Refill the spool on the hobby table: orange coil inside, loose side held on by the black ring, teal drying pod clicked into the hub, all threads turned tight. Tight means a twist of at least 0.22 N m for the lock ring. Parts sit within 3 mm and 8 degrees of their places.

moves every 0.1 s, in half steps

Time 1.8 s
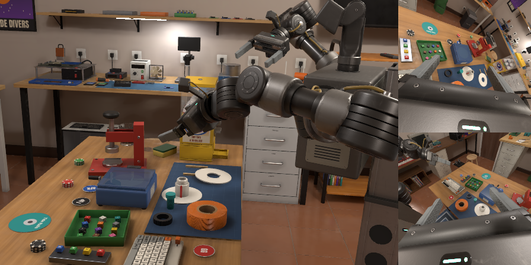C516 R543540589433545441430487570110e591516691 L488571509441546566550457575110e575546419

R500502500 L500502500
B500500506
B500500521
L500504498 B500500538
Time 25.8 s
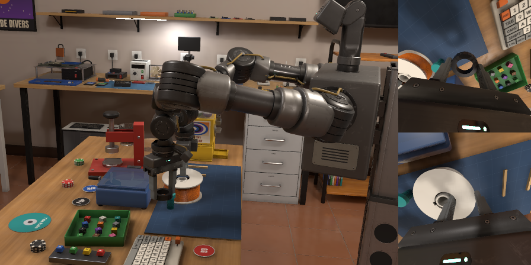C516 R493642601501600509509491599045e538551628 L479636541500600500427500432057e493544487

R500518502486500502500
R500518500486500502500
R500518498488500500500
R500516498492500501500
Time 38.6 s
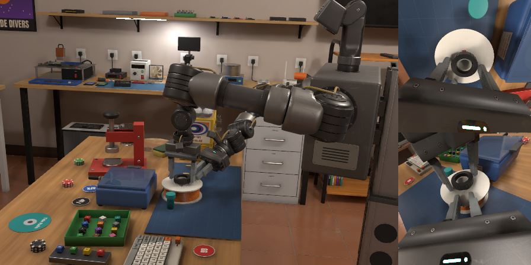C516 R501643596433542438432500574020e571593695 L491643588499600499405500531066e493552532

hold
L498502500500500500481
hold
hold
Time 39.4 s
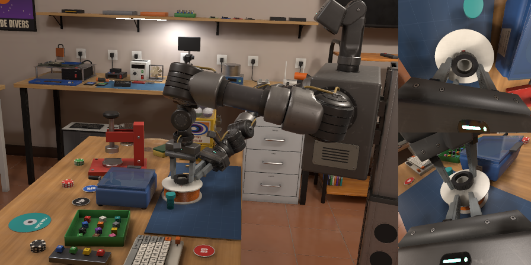C516 R501643596433542438432500574020e571593695 L491643588500600500412500548057e493551532

L500504500500616500500
L498504500500620500500
L498504500500622500500
L498504500500622500500e511466510
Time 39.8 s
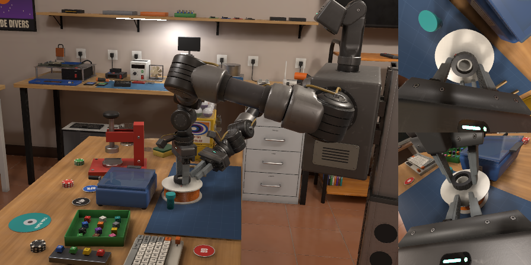C516 R501643596433542438432500574020e571593695 L491643588499600500475500597057e494547533

L498504500500622500500
L498504500500620500500
L500504500500622500500
L500504500500622500500
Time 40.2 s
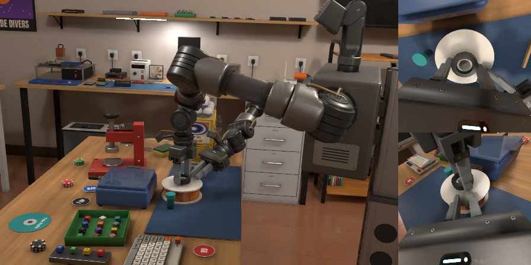C516 R501643596433542438432500574020e571593695 L491643588500600501555500584057e496542535

L500504500500622500500e507480505
L500504500500620500500e506484503
L500504500500622500500e500494498
L500504500500624500500
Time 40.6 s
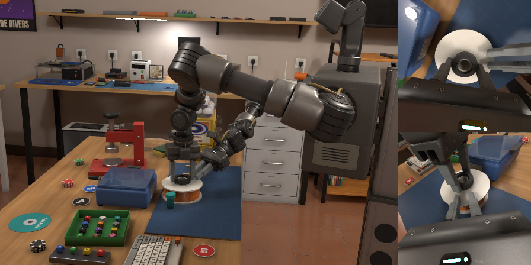C516 R501643596433542438432500574020e571593695 L491643588500600501599500516057e497540536

L500504500500622500500e500496498
L500504500500622500500e499500496
L500504500500620500500e499500496
L500504500500622500500e500496498
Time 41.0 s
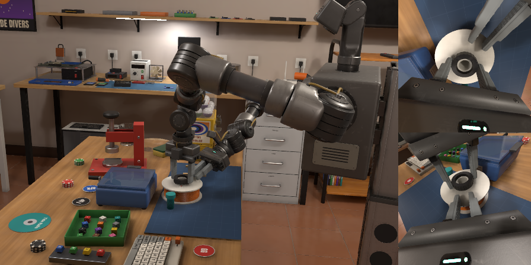C516 R501643596433542438432500574020e571593695 L491644588500600500579500439057e497540536

L500504500500622500500e502494500
L500504500500622500500
L500504500500620500500
L500504500500614500500
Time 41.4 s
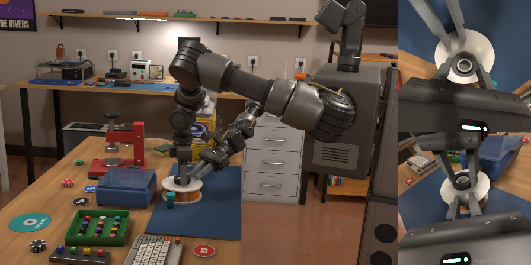C516 R501643596433542438432500574020e571593695 L491644588501600500509500400057e498539537

L500504500500578500500
hold
hold
hold
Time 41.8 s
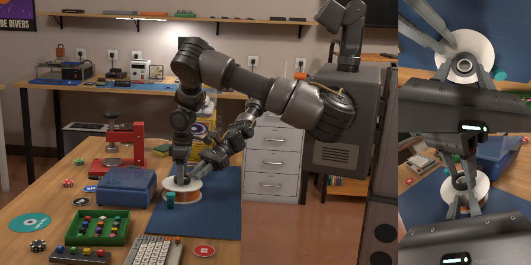C516 R501643596433542438432500574020e571593695 L491644588501600500485500401057e499537539

L500504500500500500510
L500502500500500500509
hold
hold
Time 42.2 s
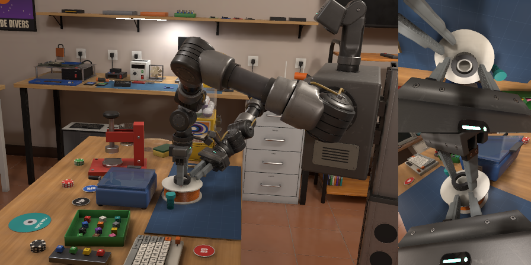C516 R501643596433542438432500574020e571593695 L491644588501600500485500401066e499537539

L498502502500492500500
L498502502500454500500
L500504500500412500500
L500504498500386500500
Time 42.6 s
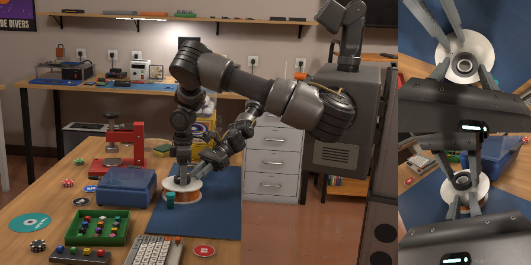C516 R501643596433542438432500574020e571593695 L491644588501600500513500401066e498539538

L498504500500380500500
L498502500500378500500
L498502500500378500500
L500502500500376500500e494512489
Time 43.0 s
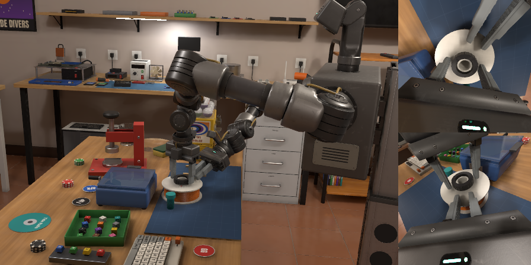C516 R501643596433542438432500574020e571593695 L491644588501600500582500442066e495544534

L500504500500378500500
L500504500500378502500
L500504500500378500500
L498502502500378500500
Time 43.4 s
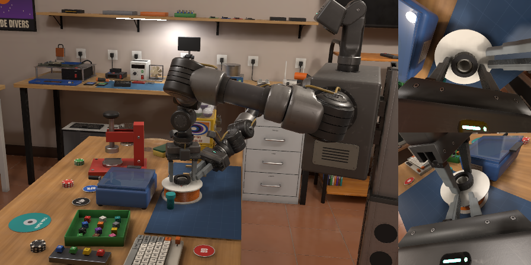C516 R501643596433542438432500574020e571593695 L491644588500600501598500521066e494549532

L498502500500378500500
L500502500500380500500e499502496
L500504500500378500500e502494502
L500502500500376500500
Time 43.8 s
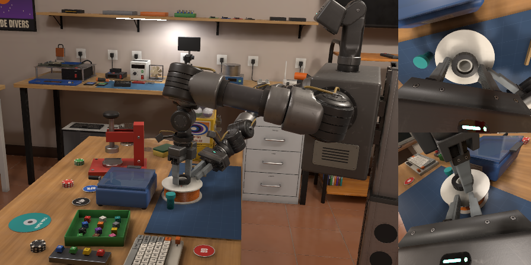C516 R501643596433542438432500574020e571593695 L491644588499600500542500591066e493552532

L500502500500378500500e502492502
L500502500500378500500
L500504500500378500500e503486505
L500504500500378500500
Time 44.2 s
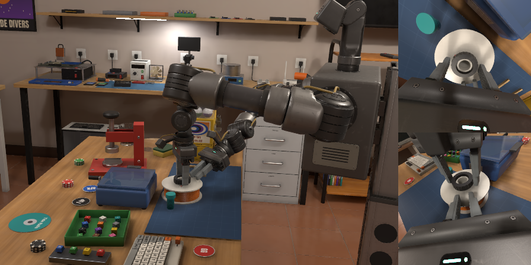C516 R501643596433542438432500574020e571593694 L491644588499600500460500592066e493552532

L498502500500378500500e504484503
L500502500500380498500
L500502500500388500500e502490500
L500502500500424500500
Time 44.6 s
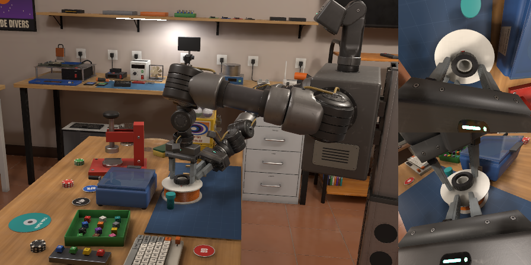C516 R501643596433542438432500574020e571593695 L491644588499600500407500537066e493552532

L500502500500466500500
hold
L498504500500500500481
hold
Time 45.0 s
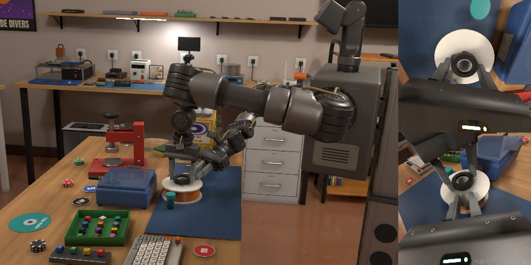C516 R501643596433542438432500574020e571593695 L491644588500600500405500530058e493552532

hold
hold
L500502500500508500500
L500502500500546500500
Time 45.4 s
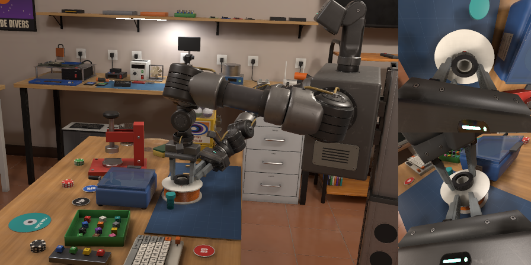C516 R501643596433542438432500574020e571593695 L491644588500600500406500534057e493552532

L500502500500590500500e507470507
L500502502500614500500
L500504502500620500500
L500504500500620500500
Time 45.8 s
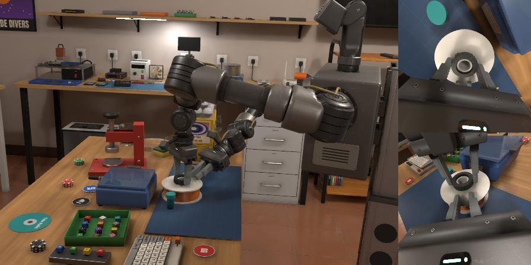C516 R501643596433542438432500574020e571593695 L491644588499600500447500585057e494548533

L500502500500622500500e511464510
L500504500500624500500
L500504500500622500500
L500502500500620500500
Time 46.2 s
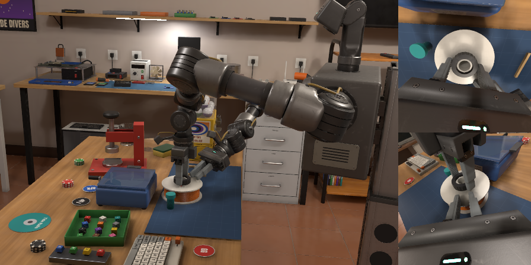C516 R501643596433542438432500574020e571593695 L491644588500600500526500596057e496543535

L500504500500622500500e507480505
L500504500500622500500
L500502500500620500500e502492498
L500504500500622500500
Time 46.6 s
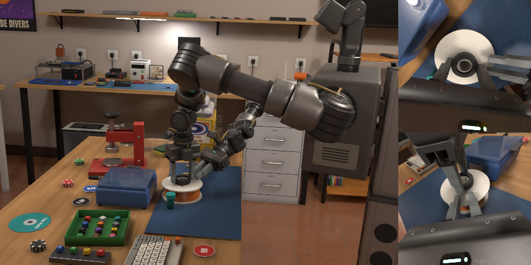C516 R501643596433542438432500574020e571593695 L491644588500600500589500547057e497540537

L500504500500624500500e499498494
L500504500500622500500
L500504500500622500500e499496494
L500504500500620500500e499498496
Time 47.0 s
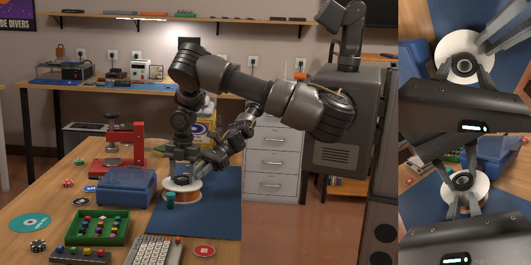C516 R501643596433542438432500574020e571593695 L491644588500600500590500456057e497540537

L498504500500622500500e497500493
L498504500500622500500
L498504500500622500500
L498504500500622500500
